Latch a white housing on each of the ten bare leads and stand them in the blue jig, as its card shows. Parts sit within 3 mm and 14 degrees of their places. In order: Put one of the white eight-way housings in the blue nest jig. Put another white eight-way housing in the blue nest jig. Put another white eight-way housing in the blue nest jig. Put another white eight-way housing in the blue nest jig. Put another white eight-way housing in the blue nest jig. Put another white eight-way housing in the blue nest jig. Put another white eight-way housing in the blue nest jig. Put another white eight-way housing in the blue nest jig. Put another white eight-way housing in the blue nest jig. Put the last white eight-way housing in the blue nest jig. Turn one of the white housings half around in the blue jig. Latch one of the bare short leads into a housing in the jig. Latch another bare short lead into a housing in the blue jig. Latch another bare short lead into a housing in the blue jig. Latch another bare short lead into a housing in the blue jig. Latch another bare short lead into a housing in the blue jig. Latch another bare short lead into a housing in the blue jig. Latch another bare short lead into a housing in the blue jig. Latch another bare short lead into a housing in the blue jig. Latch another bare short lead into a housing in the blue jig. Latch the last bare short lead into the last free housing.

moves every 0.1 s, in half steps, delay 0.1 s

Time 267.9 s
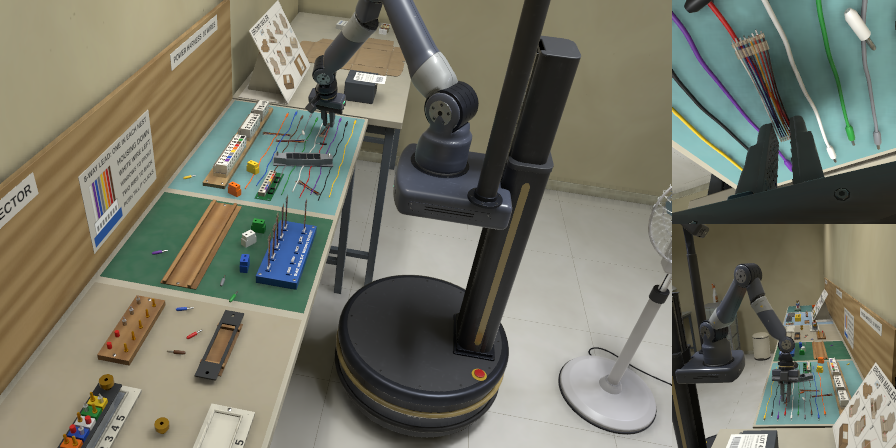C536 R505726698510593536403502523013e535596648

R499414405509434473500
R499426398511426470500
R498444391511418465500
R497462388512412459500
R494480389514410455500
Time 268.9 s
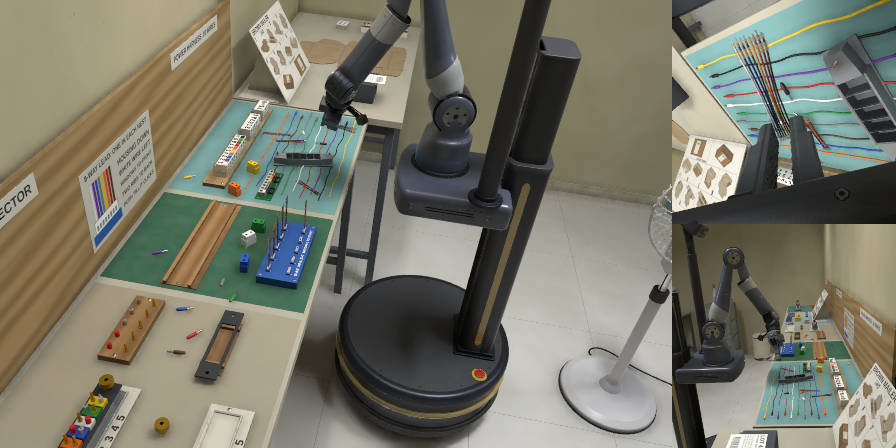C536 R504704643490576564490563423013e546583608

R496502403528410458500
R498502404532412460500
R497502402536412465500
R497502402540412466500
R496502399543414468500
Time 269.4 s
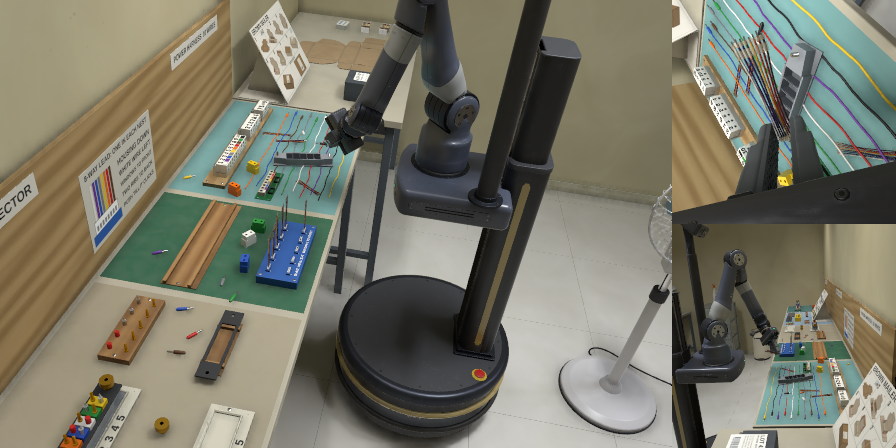C536 R503704616460564565566570472013e548585590

R495500396543416473500
R495500387548416477500
R498500382550416481500
R496502377552420486500
R495506374551426493500
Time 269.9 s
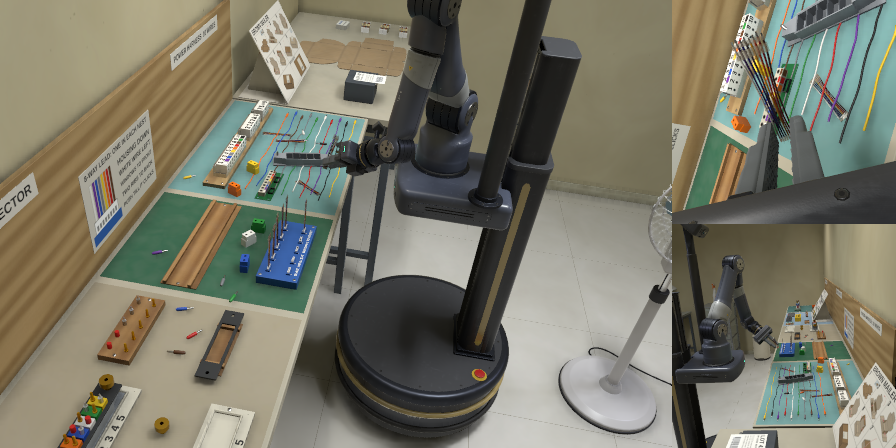C536 R503704585427551546568545558013e554592570

R494514376548436498500
R495524378545444501500
R494542380543450504500
R490554389537460508500
R472558411525476508500
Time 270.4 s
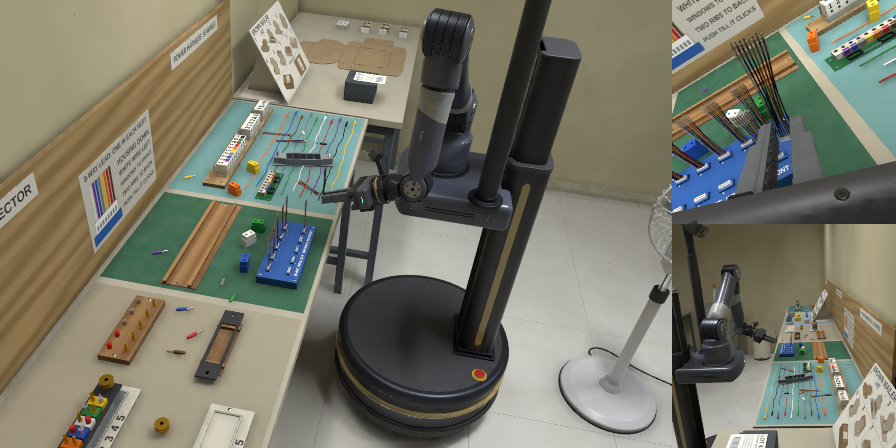C536 R501712551409536519524509597013e558609548

R454554436514490507500
R448538471506496505500
R452520498
R470508507
hold
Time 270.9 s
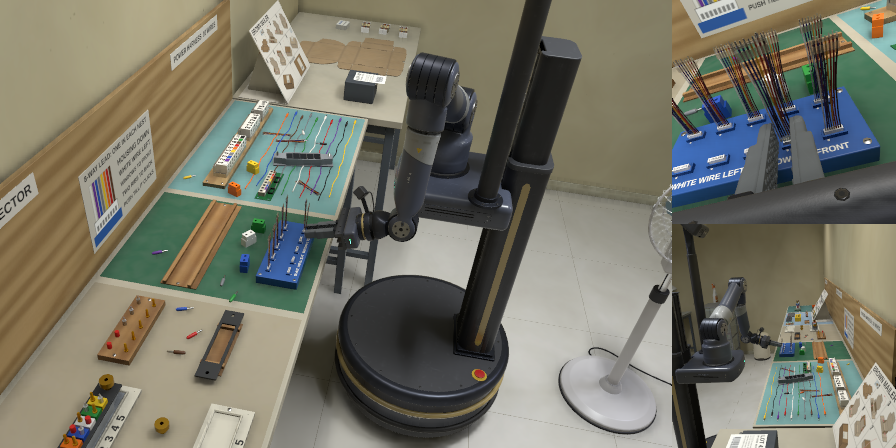C536 R490722540406529515515499599013e550621542

hold
hold
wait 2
R498498504
hold
R500498504
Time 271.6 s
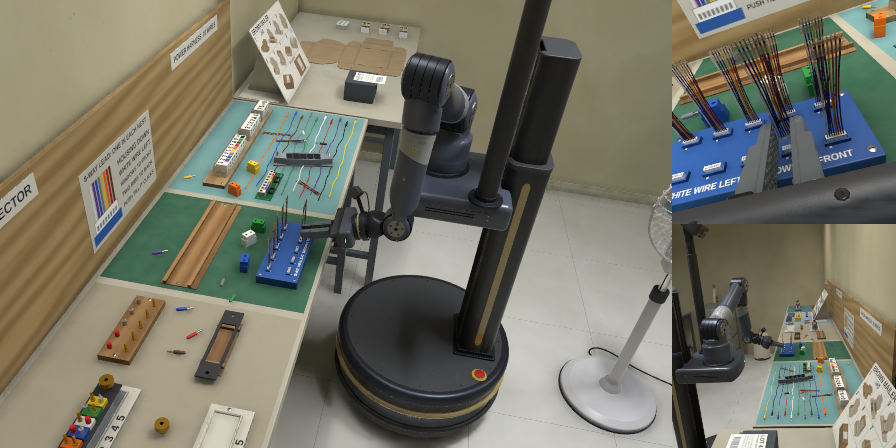C536 R490722540406530515515500599013e550620542

hold
hold
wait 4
R504502506501502494500
R505506512501502489500
R503508511505502491500
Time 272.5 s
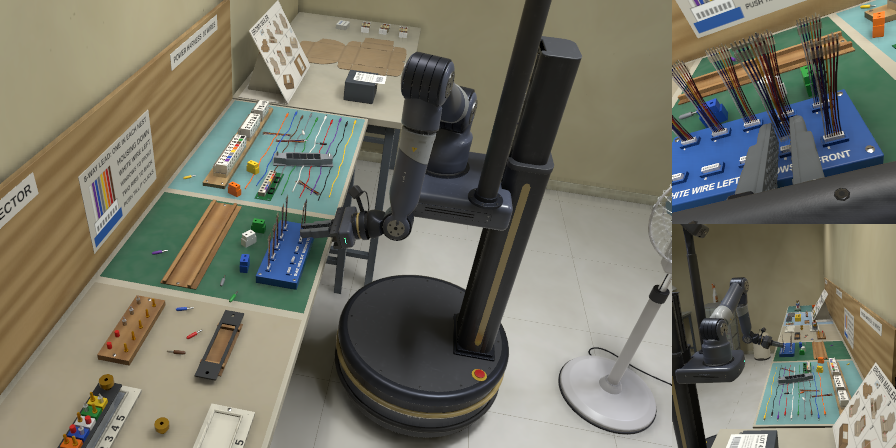C536 R490723541407532516516499599013e550619543

R501508507509502496500
R500506504
R501506503
hold
hold
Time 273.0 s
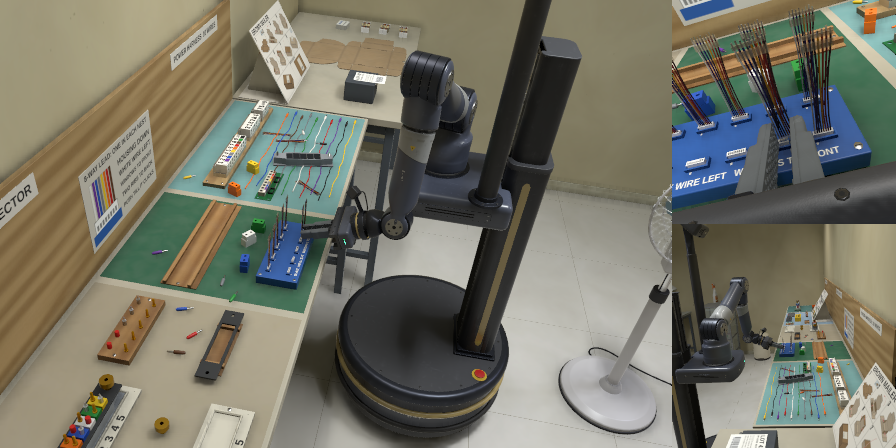C536 R491724542408534518517494598013e549620543

hold
R500502500
R498500499
R497500496
R497500496
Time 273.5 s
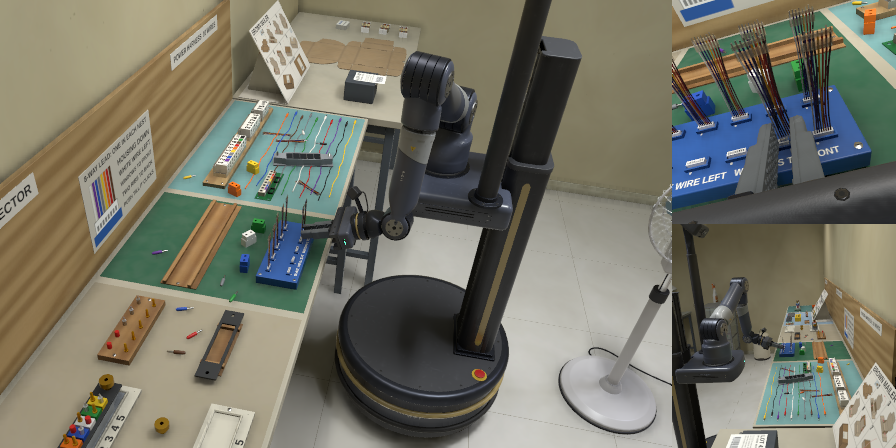C536 R490724542408534518517494598013e549620543

R497500496
R497500496
R497500496
hold
R500500500
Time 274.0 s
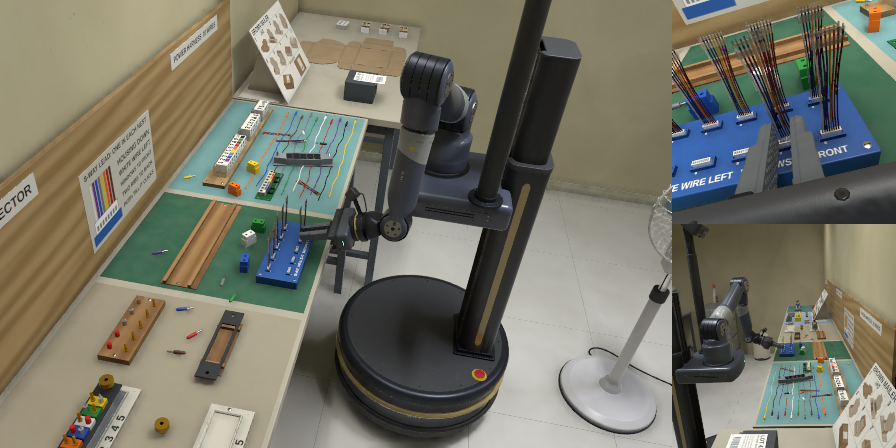C536 R490725540408534518517494598013e549620543

hold
hold
hold
R500500500
R501502498
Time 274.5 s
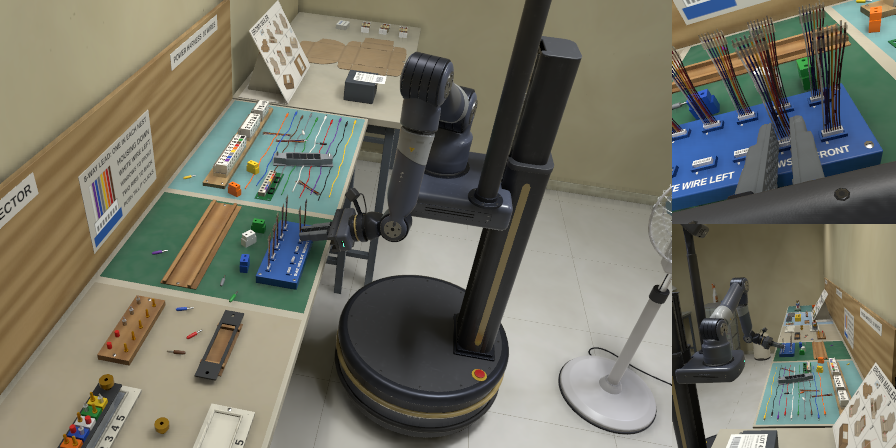C536 R490725540408534518517494598013e549620543

R499502497
R499502497
R501502498496498500500
R502498501490498502500
R501500503487500503500
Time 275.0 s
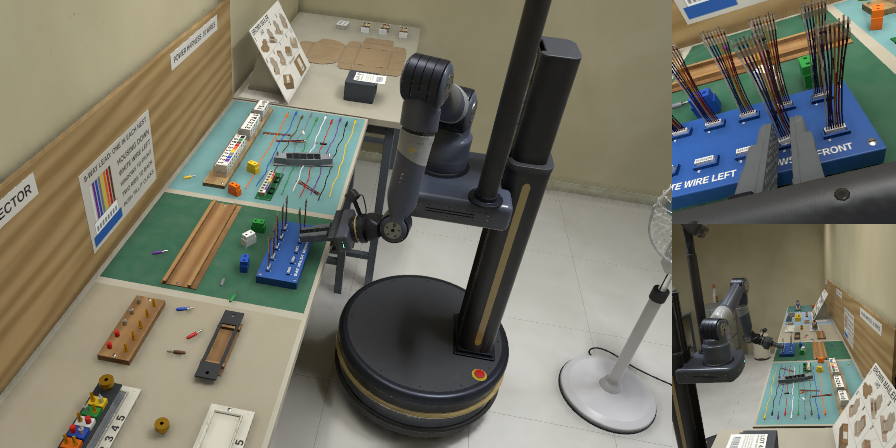C536 R490725540408534517517497599013e549621542

R501500503486500502500
R501502503490500502500
hold
hold
R501498503498500499500
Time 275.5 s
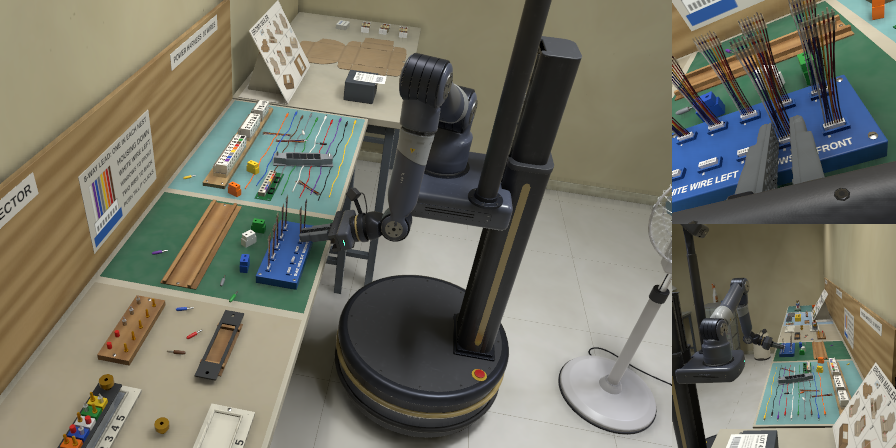C536 R490725540407534515517504598013e549621542

hold
hold
hold
R499502502
R499504502
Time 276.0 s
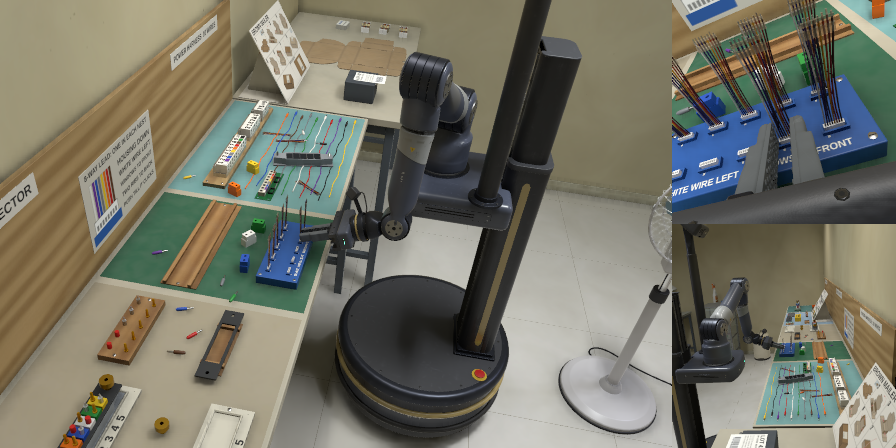C536 R490726540407535514517505598013e549621543

R502506501
R502508501
R502510501
hold
R500508500
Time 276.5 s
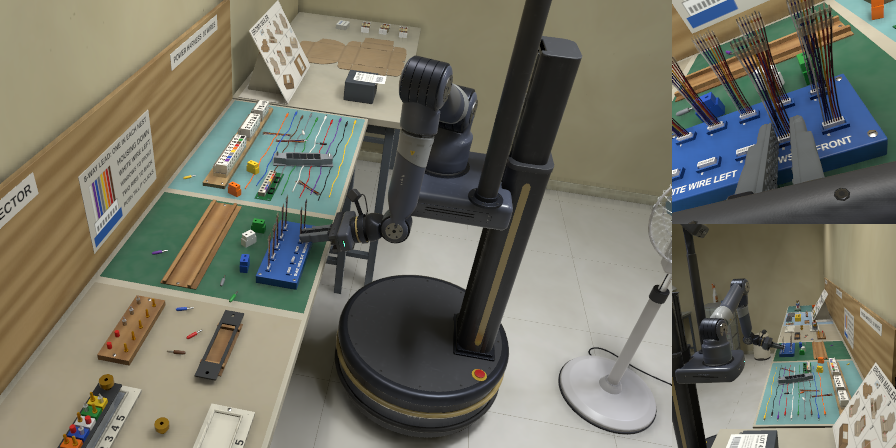C536 R490726540407533515517505598013e549622542

hold
hold
R499500502500500500500
hold
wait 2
R501498503500500500500
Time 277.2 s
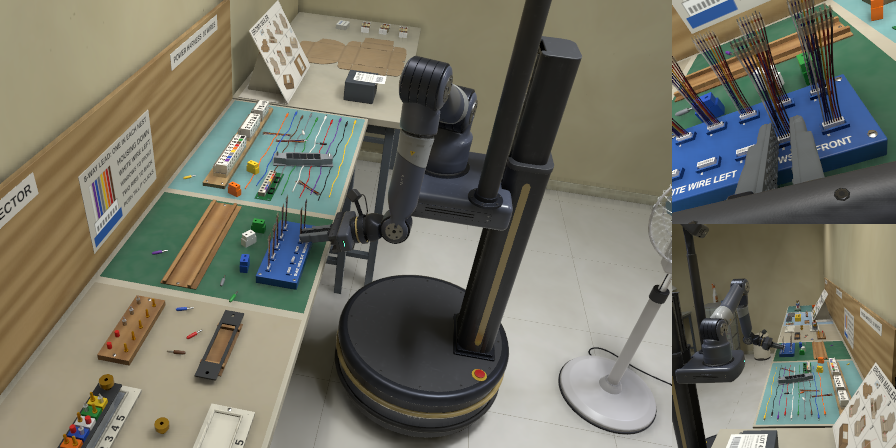C536 R490726540407533515517504598013e549622542

hold
hold
hold
R499500502500500500510
R499500502500500500509
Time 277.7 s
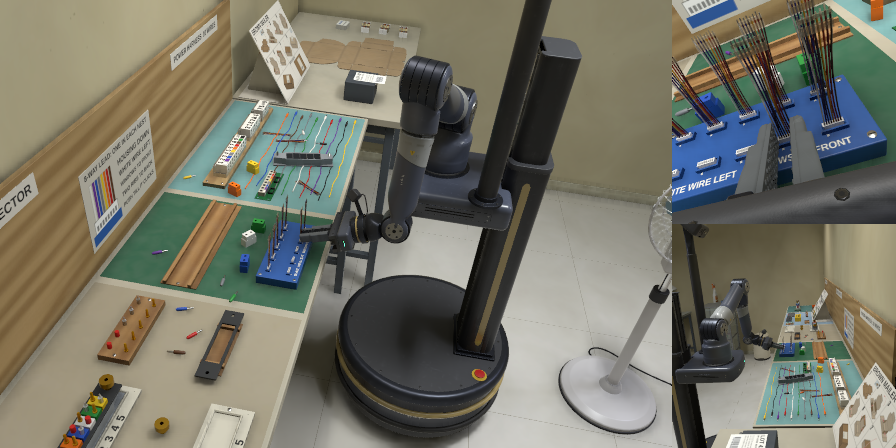C536 R490726540407533515517504598018e549622542

hold
hold
R506498501
R522492505497498496500
R538478513495500497500
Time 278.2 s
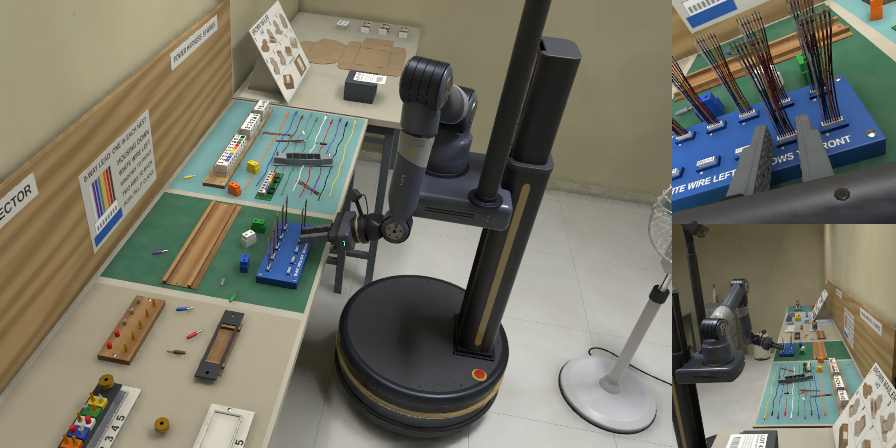C536 R492725540407534514517505598022e550621542

R539450534483510502500
R531426554470522507500
R521414572456534511500
R512416585447546515500
R503430598442558517500
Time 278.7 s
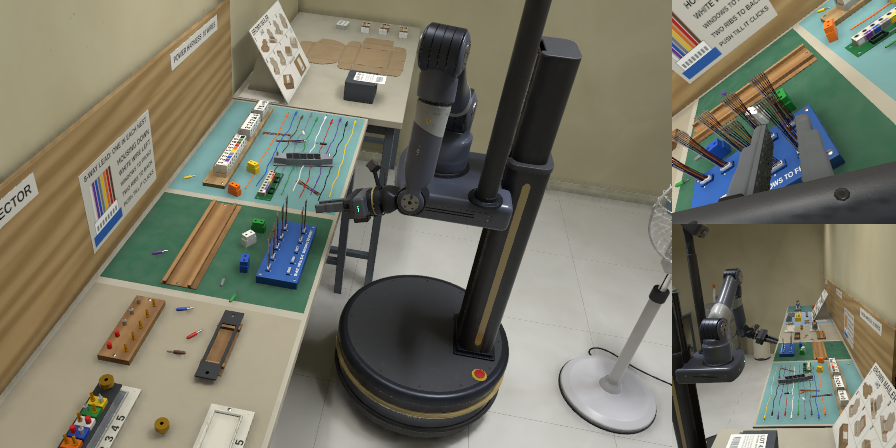C536 R499707556409533526538537585022e557603554

R495448605440566521500
R486470605442572524500
R483486604447576529503
R480496595450576531500
R480498591453576534503
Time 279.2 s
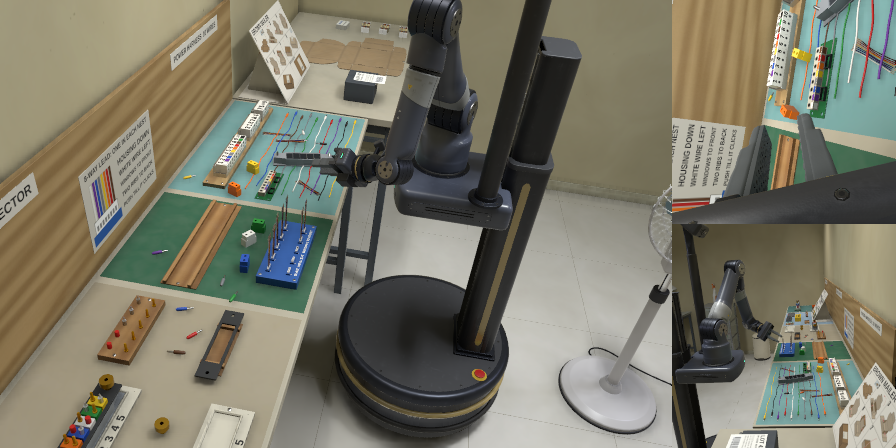C536 R495699583431537562559579517025e549595567

R482500587456576538500
R484500584459578540503
R484500579463578542500
R485500578464578544500
R486500576470578545500
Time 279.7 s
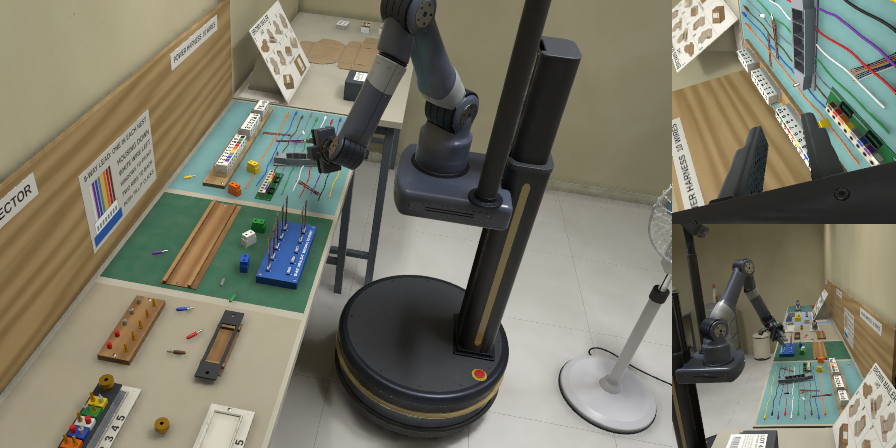C536 R490699605471548583511588454031e537595580

R487498574474578545504
R486498576476582546500
R484498575480580548500
R486500576484582548500
R487500577487584547500
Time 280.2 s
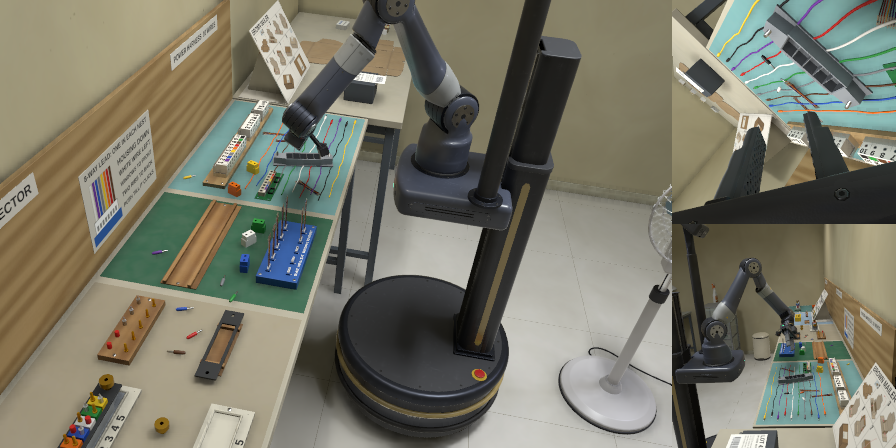C536 R486699625511561578438566457035e528595596

R485500578490584546500
R484500579493584544500
R486500580496586543500
R485500582499586542500
R482504583500586538500
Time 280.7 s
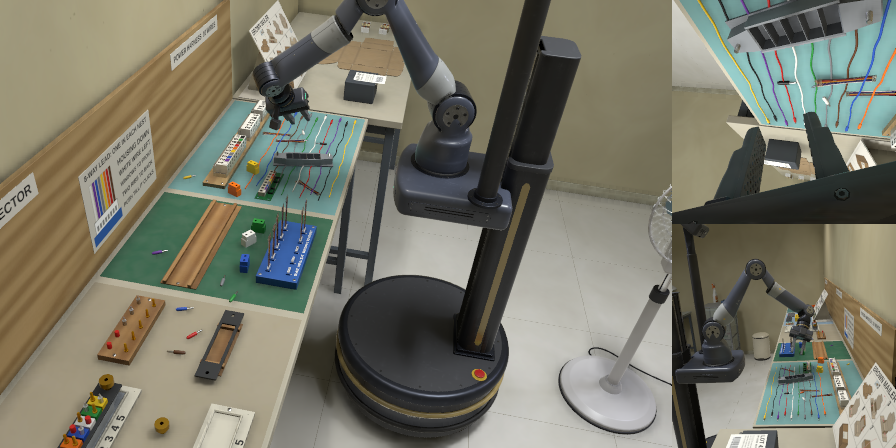C536 R481700646537577552407530523035e522597615

R477512587501588537500
R474524590502590535500
R469536590504588531500
R463550589504586527500
R460560583502580523500
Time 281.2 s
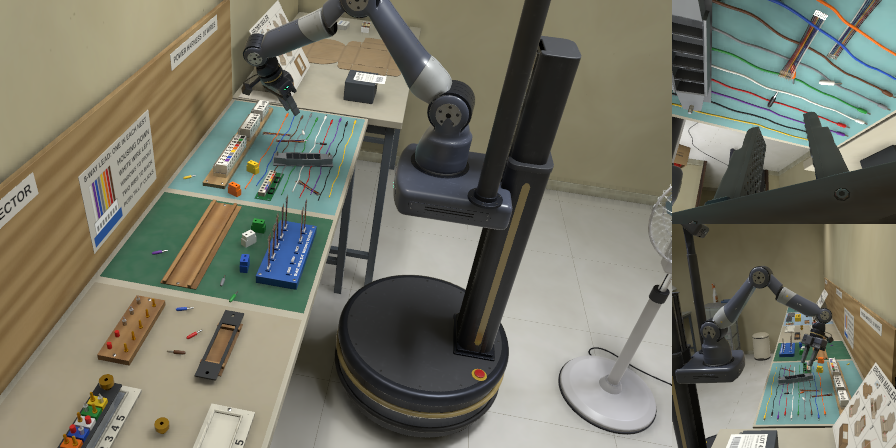C536 R472708670543588519452505587035e515609637

R459564576502568519500
R463558562502552514500
R472546546502536510500
R482530531501522507500
R493514514502510505500
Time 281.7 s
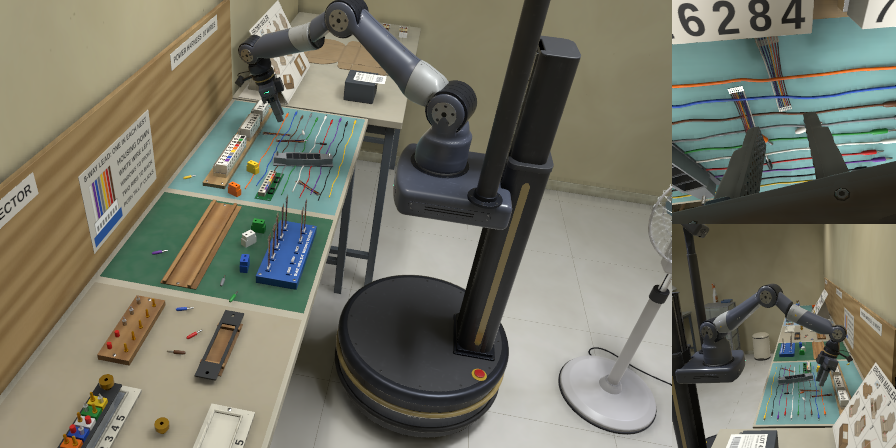C536 R463722686537593500496501600035e508627652

hold
hold
R500498500
hold
R505500498500500500492
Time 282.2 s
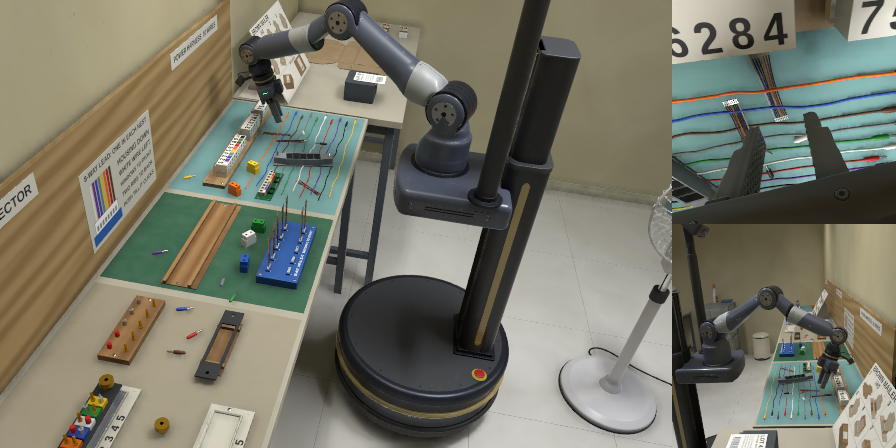C536 R462722687535594501496500600035e509627652

R517504493
R527512491
R527528491501498503500
R522544493
R513544496
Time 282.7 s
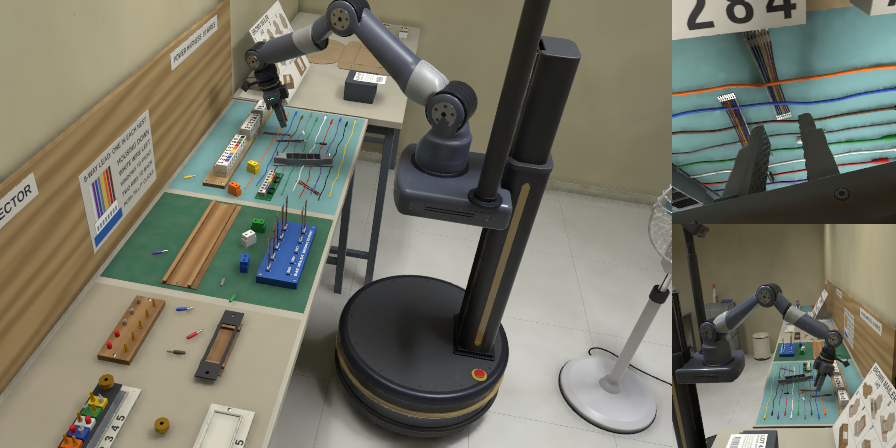C536 R468729685534594501496500600027e510625652

R505538498
R503528499
R502516501
R503506499
R503504499
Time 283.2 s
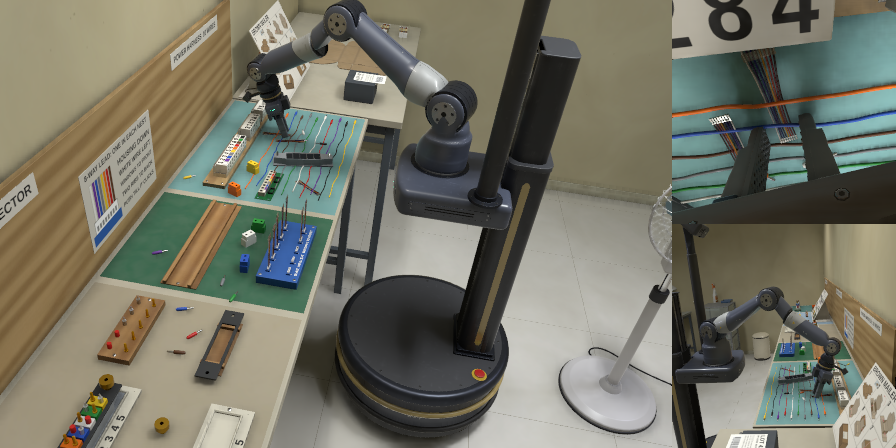C536 R468735685534594501496500600027e508628653

hold
hold
hold
R500502500500500500473
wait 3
R506502501
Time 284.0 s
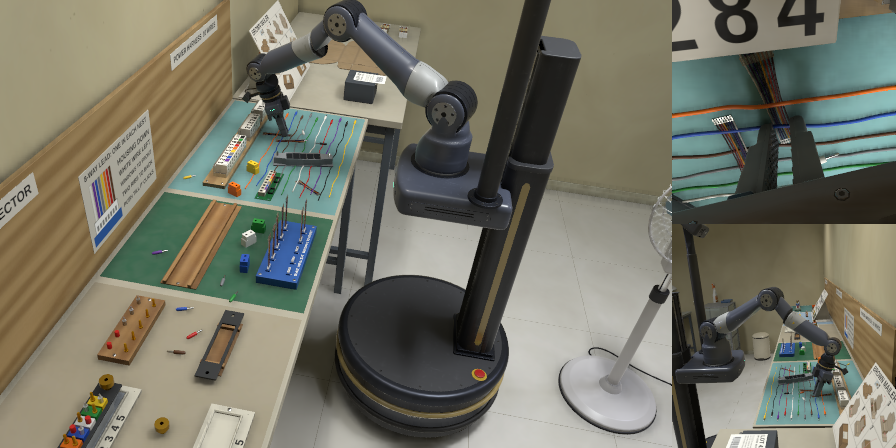C536 R468735684534594501496501600013e508628653

R529494501
R555484499501498498500
R573460493501490498500
R580440480498480495500
R567426453497456489500
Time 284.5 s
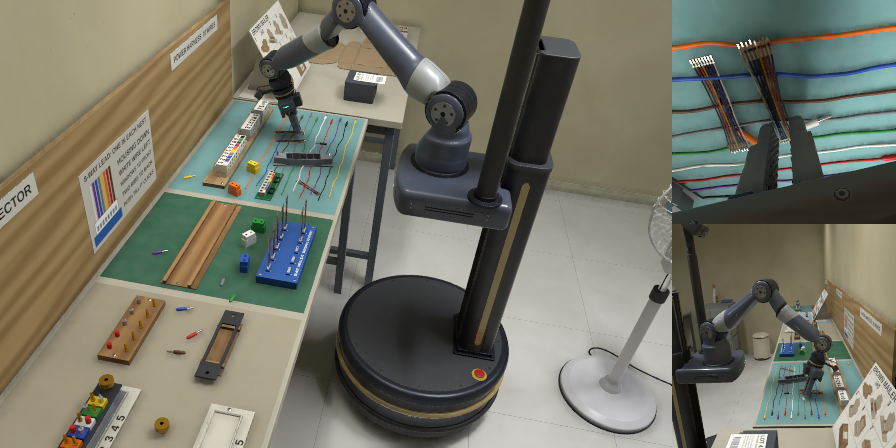C536 R482727683536593504488501599013e516614651

R550418429495432484500
R542418414495416479500
R538426409495410475500
R533440409494404472500
R526454410493404470500
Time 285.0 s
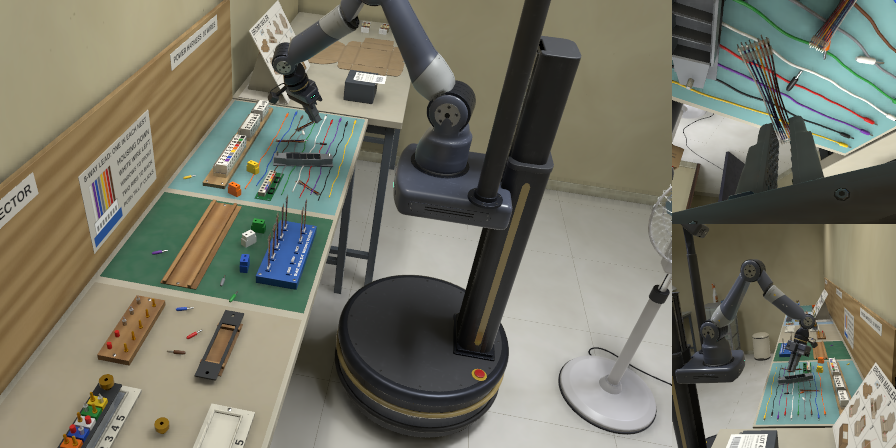C536 R494708661540587530423514562013e527595629

R520470413495406466500
R515482413497406462500
R513492419498408461500
R510496420499408459500
R508498423503412459500
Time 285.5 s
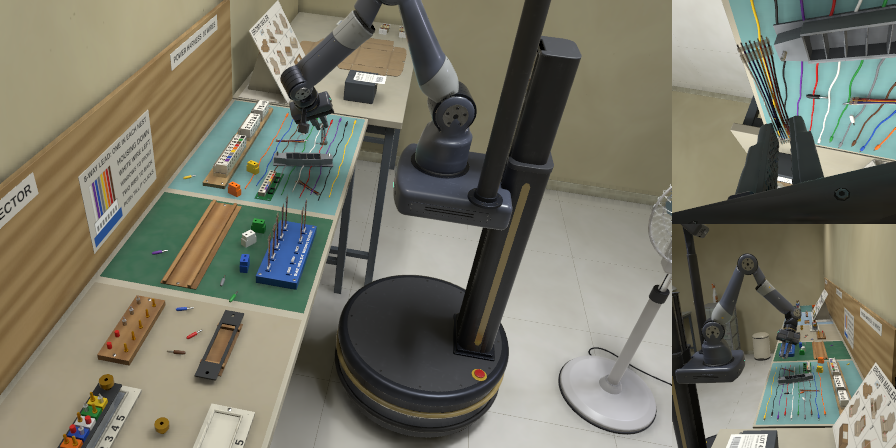C536 R498703638527575560414547481013e532590609

R507500425507412456500
R508500423509410455500
R507500425512412455500
R507500425515412454500
R507500425519414454500
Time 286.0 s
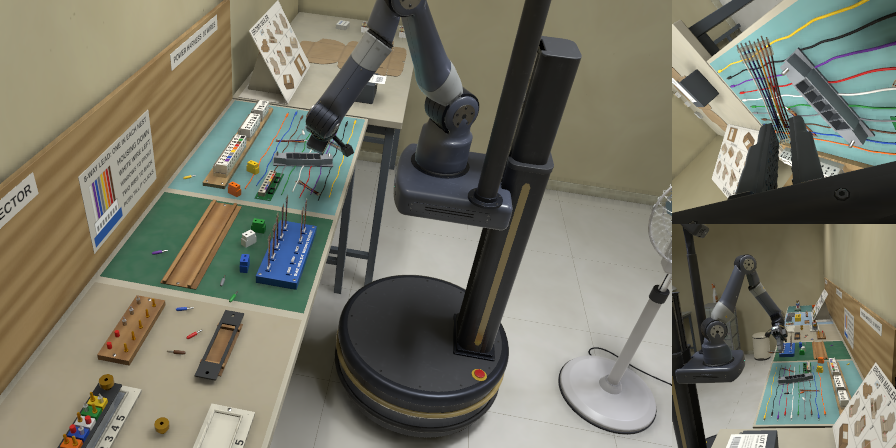C536 R500703617495562579479576439013e537591590

R509500426524416454500
R509500426527416456500
R507500425531416457500
R509500421535416457500
R509500417541418460500
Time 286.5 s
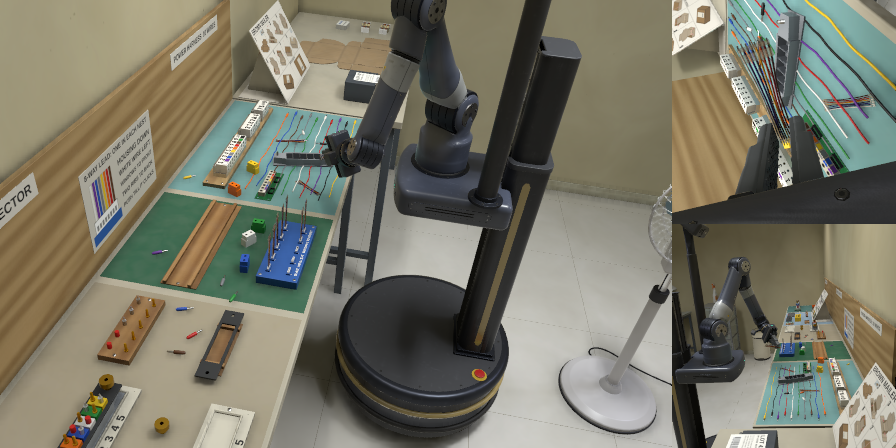C536 R502703595455549574553582478013e546593573

R509500412543418464500
R508500410547418466500
R509500404550420469500
R508500392554420474500
R507504386556422479500
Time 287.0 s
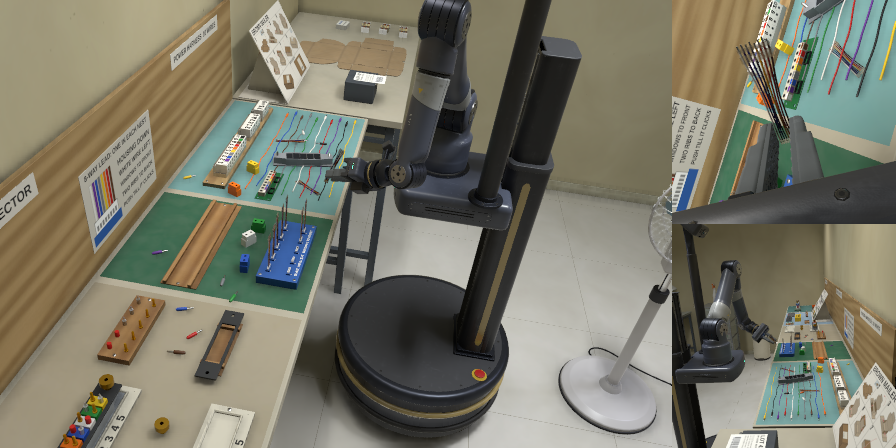C536 R505703569420540546561553559013e559597560

R502514382556430484500
R494526380554438487500
R480542386548450493500
R467556398542460497500
R449560420531476500500
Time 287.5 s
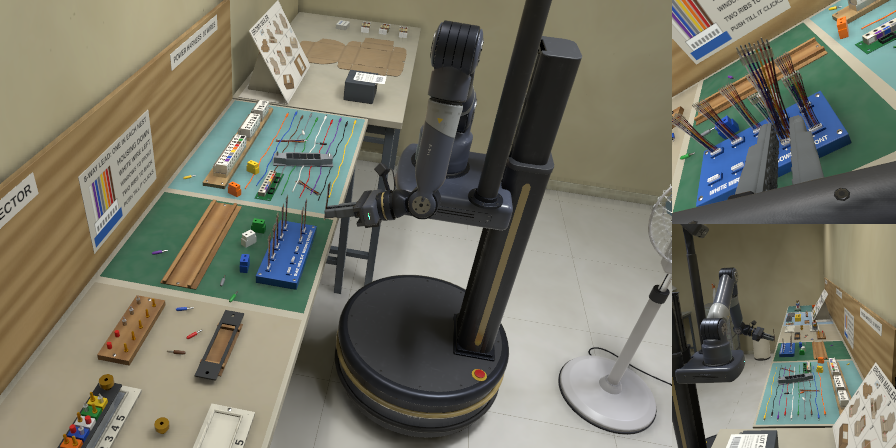C536 R502712537407534517520508598013e562610546

R437552447518490500500
R437534479506496501500
R446520499502500501500
R469508509
hold
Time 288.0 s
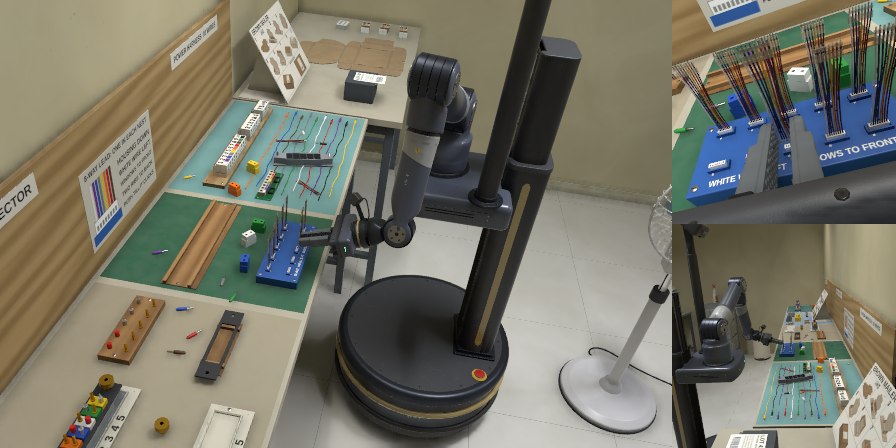C536 R489721530406532515516499599013e552620542

hold
hold
R500502509502500496500
R502506514506500492500
R503508513510500494500
R503508508509502496500
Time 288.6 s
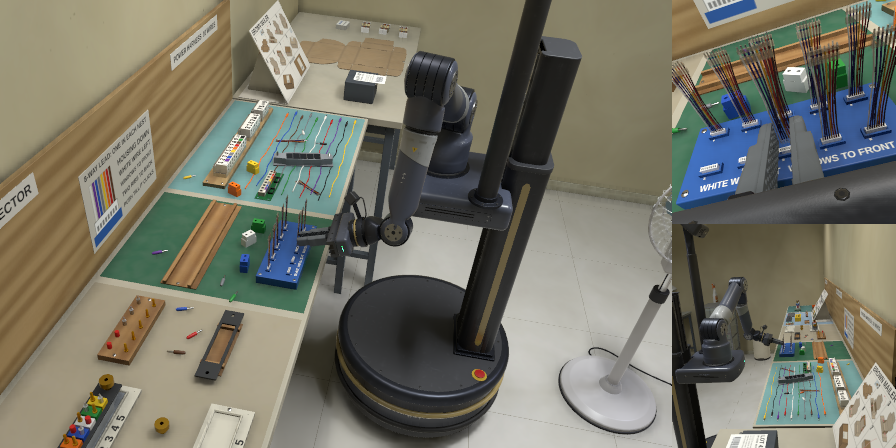C536 R489722532407534516515495599013e551620542

R500508504505502498500
R499506502
hold
hold
R500500500
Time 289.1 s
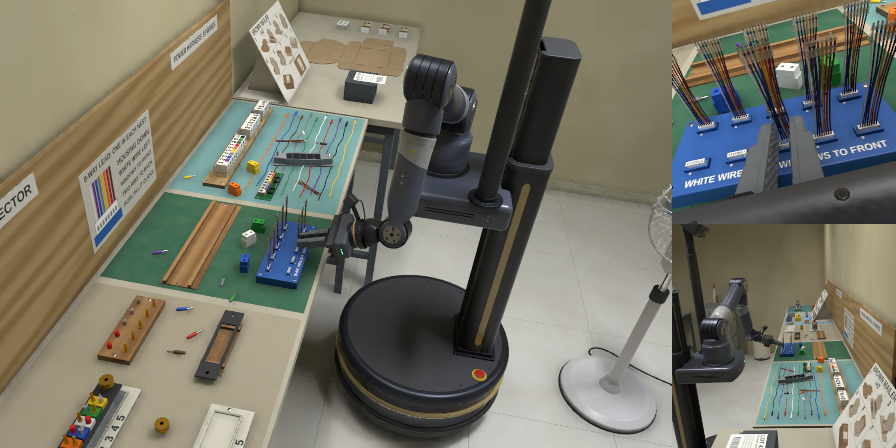C536 R489724532408534518516492598013e551621542

R501500498
R499500497
R497500496
R497500496
R497500496
R497500496
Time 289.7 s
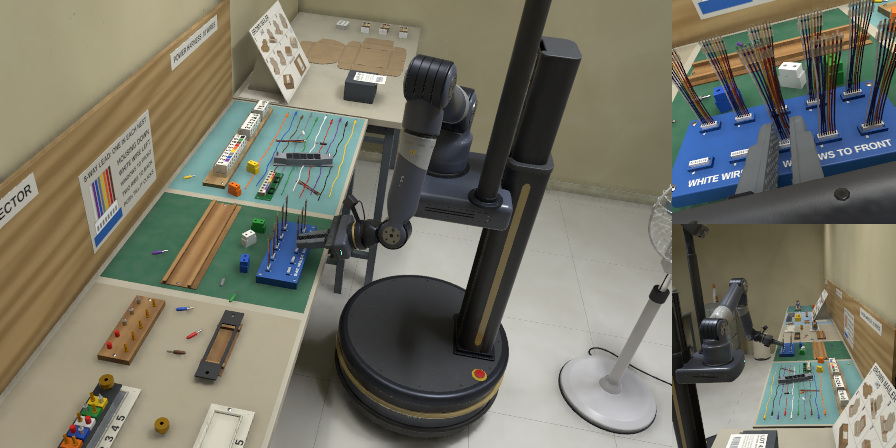C536 R488724531408534518516492598013e551621541

R496500498
hold
hold
R500500500
hold
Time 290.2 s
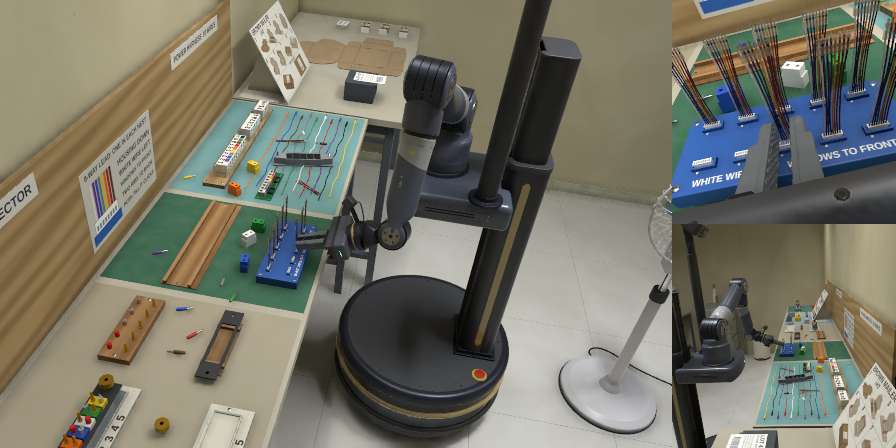C536 R488724530408535518516492598013e551621541

R501502498
R501502498
R499502497
R500502500493498501500
R501502503487498503500
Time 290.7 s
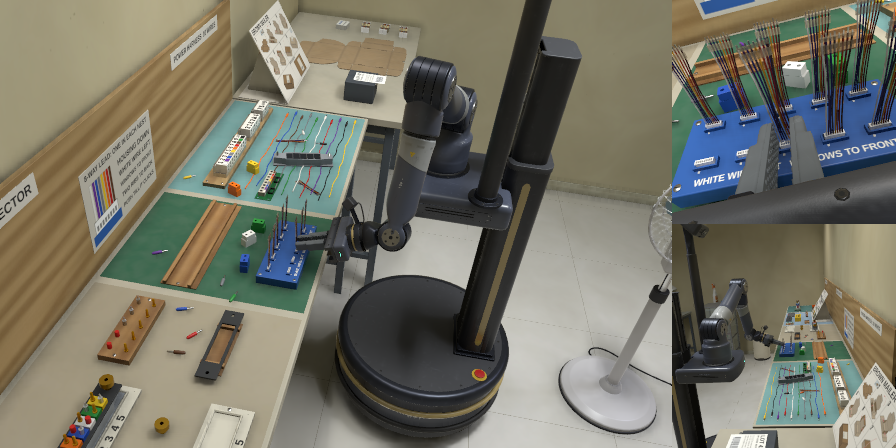C536 R488724530408534518516492598013e551622541

R500500504486500502500
R502502505487500503500
R501500503493500501500
hold
hold
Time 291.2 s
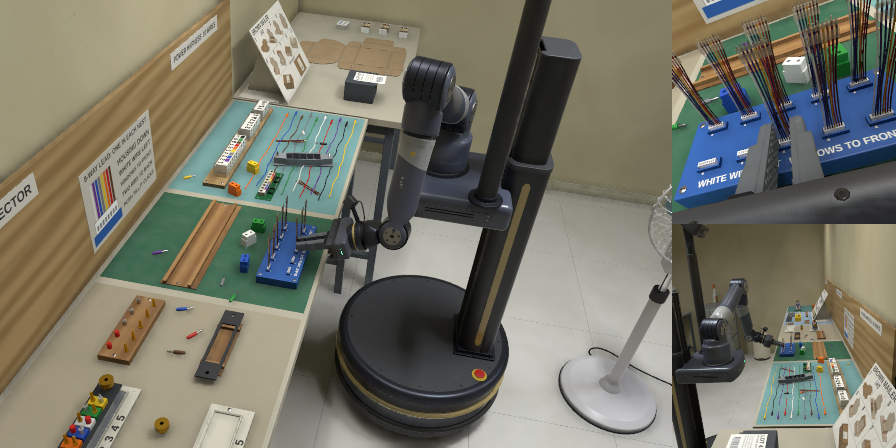C536 R488725530407535514516502599013e550622541

hold
R501500503
R501504503
R501508503
R500508500
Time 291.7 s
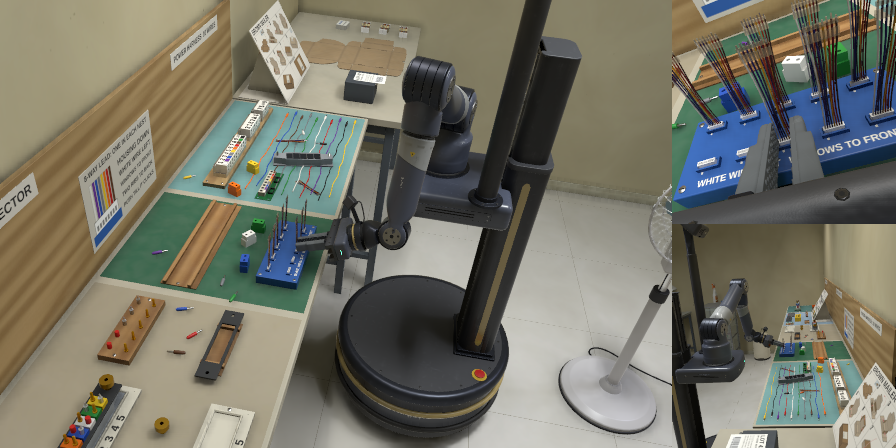C536 R488725530407534514516502599013e550622541

R500510500
hold
R499508502
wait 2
R499500502500500500500
hold
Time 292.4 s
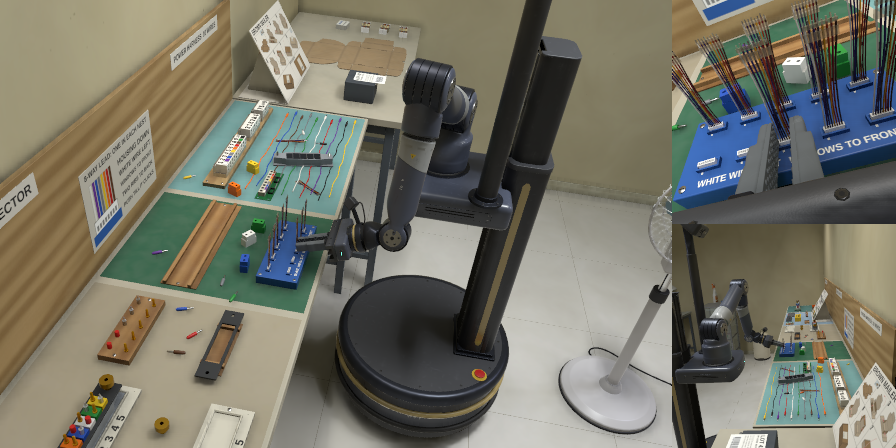C536 R488725530407533514516502599013e550623541

hold
hold
R501498503
hold
hold
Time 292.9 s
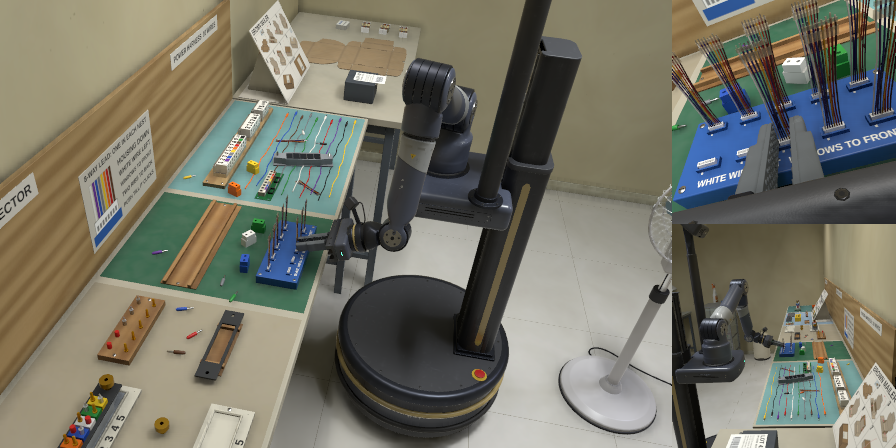C536 R488725530407533514516502599013e550623541

R499500502
R499500502500500500510
R499500502500500500509
hold
hold
hold
